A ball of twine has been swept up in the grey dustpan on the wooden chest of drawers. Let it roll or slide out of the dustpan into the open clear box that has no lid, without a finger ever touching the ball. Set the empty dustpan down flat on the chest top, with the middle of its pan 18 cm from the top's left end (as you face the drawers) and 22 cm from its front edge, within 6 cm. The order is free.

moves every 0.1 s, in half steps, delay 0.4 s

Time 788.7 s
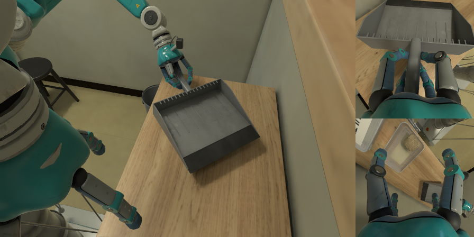C548 R473562273499600501521499598126t500427623i572500623m500572623r428500623e432520214 L508617392544568441472448419009t500519622i521500622m500497620r495500621e426549450

L502542528498488498500t502477486i459497462m499535459
L500540512498496498500t502477487i459497463m499535459
L500532502t502477487i459497463m499535459
L500526500t502477487i459497463
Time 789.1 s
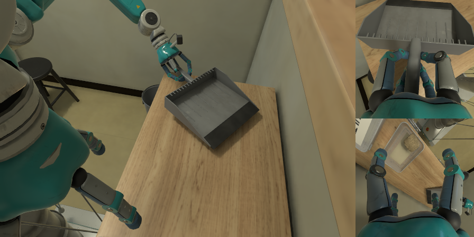C548 R473562273499600501521499598126t500427623i572500623m500572623r428500623e432520214 L510625410557565450489446417009t500519622i521500622m500497620r495500621e422548451

L500520498t502477486i459497462m499535458
L500512498t502477486i459497462m499535458
L500504500t502477487i459497463
L498500500t502477487i459496463
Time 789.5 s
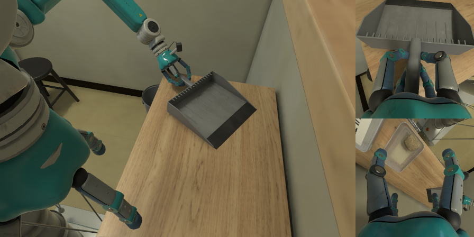C548 R473562273499600501521500598126t500427623i572500623m500572623r428500623e432520214 L510635413559565451492445417009t500519622i521500622m500497620r495500621e423554452

Lt502477487i459496463
L496498501502498502500t502477487i459496463
Lt502477487i459496463
Lt502477487i459496463m500535457
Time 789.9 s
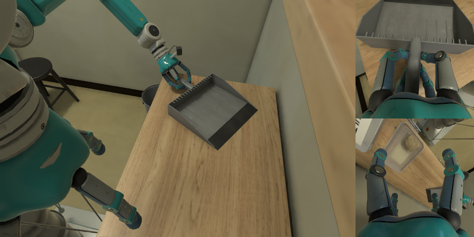C548 R473562273500600501521500598126t500427623i572500623m500572623r428500623e432520214 L510637413559564451491445417009t500519622i521500622m500497620r495500621e424556453

L498498500t502477487i459496463
Lt502477487i459496463
Lt502477487i459496463
Lt502477487i459496463
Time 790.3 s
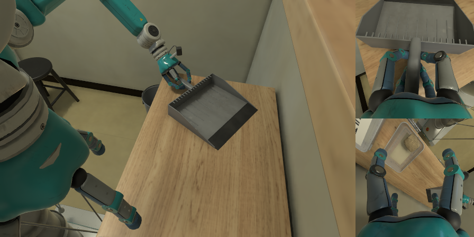C548 R473562273500600501521500598126t500427623i572500623m500572623r428500623e432520214 L510637412559564452492445417009t500519622i521500622m500497620r495500621e424556453

Lt502477487i459496463m500535456
L496500501t502477487i459496463
Lt502477487i459496463
Lt502477487i459496463
Lt502478487i459496463
Lt502478487i459496463
Lt501482491i463498472m500532466r530500472
Lt501493497i484498492m500515489r514500491
Lt500501500i501500500m500499500r499500500
Lt500502500i502500500m500498500r499500500
L498500500500500500500t500503500i502500500m500498500r498500500
Lt500503500i502500500m500497499r498500499
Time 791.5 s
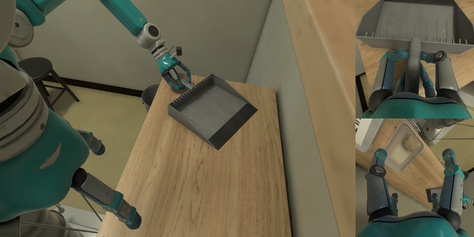C548 R473562273500600501521500598126t500427623i572500623m500572623r428500623e432520214 L510637412560564452492445417010t500520622i521500622m500496620r494500621e424556453

Lt500512500i511500500m500481501r482500500
Lt500516501i516500500m500475502r477500501
Lt500510501i511500500r480500501
Lt500502501i502500500m500486501r488500501
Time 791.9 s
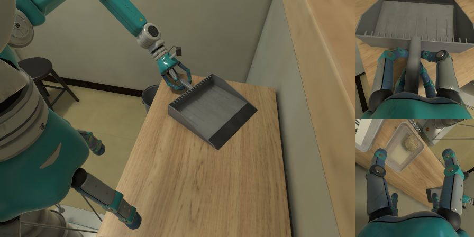C548 R473562273499600501521500598126t500427623i572500623m500572623r428500623e432520214 L510637413559565452492445417018t500524622i525500623m500493621r491500622e424556453

L500496500t500497500i497500500m500491500
L500484500m500496500r497500500
L498470500m500499500
L498454500m500501500
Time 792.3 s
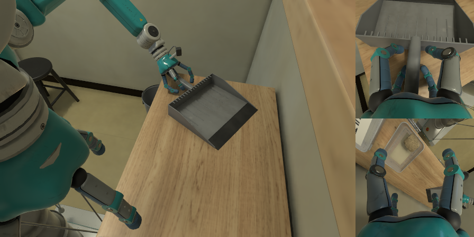C548 R473562273499600501521500598126t500427623i572500623m500572623r428500623e432520214 L510637412559565452492445417053t500537623i538500623m500471623r470500623e424556453

L498442500
L496430501
L490426501
L484420504
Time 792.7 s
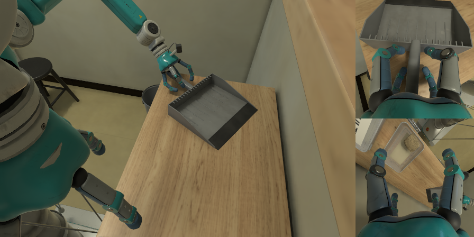C548 R473562273499600501521500598126t500427623i572500623m500572623r428500623e432520214 L510632412559565452492445417055t500534623i534500623m500466623r466500623e423552452

L478416505
L480426503
L484444502
L490470501
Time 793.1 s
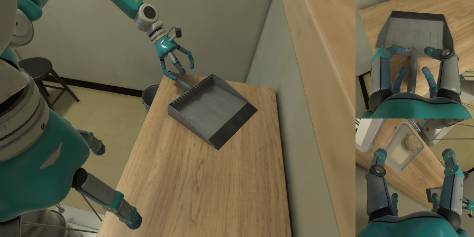C548 R473562273499600501521500598126t500427623i572500623m500572623r428500623e432520214 L509619413559565452492445417054t500534623i534500623m500466623r466500623e419544451

hold
hold
hold
hold
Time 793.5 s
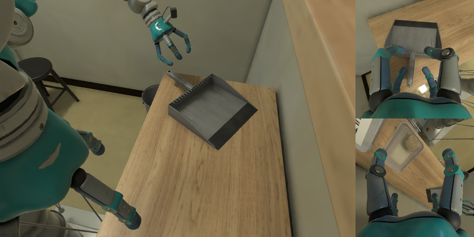C548 R473561273499600501521500598126t500427623i572500623m500572623r428500623e432520214 L505605414560564452492445417054t500534623i534500623m500466623r466500623e413532448

hold
hold
hold
hold
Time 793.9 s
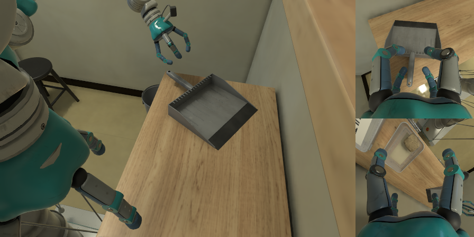C548 R473562273499600501521500598126t500427623i572500623m500572623r428500623e432520214 L505605413559564452492445417054t500534623i534500623m500466623r466500623e412532448

hold
hold
hold
hold
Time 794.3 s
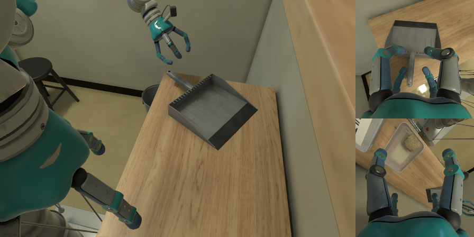C548 R473562273499600501521500598126t500427623i572500623m500572623r428500623e432520214 L505605413559564452492445417054t500534623i534500623m500466623r466500623e412532448

done
